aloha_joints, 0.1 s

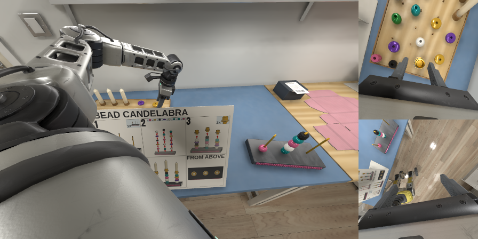R joints -9 137 38 86 -42 110 -154, 346 -312 523, 0 0 -100, 0 -100 0, 110. L joints 91 67 -113 85 -96 89 161, 383 474 92, -30 24 -92, 63 77 0, 52. Torso joints 464. Base. Head 44 48. Camera 97 55 516, 48 47 -74, 70 -72 0
[1.583, 1.164, -1.967, 1.491, -1.673, 1.557, 2.803, 0.47, -0.157, 2.391, 0.671, 1.505, -0.727, 1.920, -2.691, 1.00, 0.464, 0.000, 0.000, 0.000, 0.769, 0.833]

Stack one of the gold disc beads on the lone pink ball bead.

[1.558, 1.277, -1.966, 1.463, -1.670, 1.526, 2.788, 0.47, -0.158, 2.392, 0.671, 1.505, -0.728, 1.920, -2.691, 1.00, 0.464, 0.000, 0.000, 0.000, 0.767, 0.832]
